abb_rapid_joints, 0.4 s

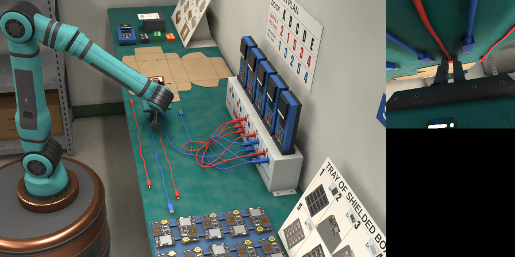R joints 17 -3 127 47 79 -126, 534 22 16, 0 75 -67, -100 0 0, 11. Base. Camera 305 -1656 1098, 19 80 -57, 98 -21 3
MoveAbsJ [17.0,-3.1,127.1,46.6,78.9,-126.0], vmax, fine, tool0;
g_MoveTo 11.3;
Set_base [0.0,0.0,0.0];

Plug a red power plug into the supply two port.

MoveAbsJ [17.7,-4.6,126.5,47.3,79.0,-123.1], vmax, fine, tool0;
g_MoveTo 0.0;
Set_base [0.2,-0.1,0.0];
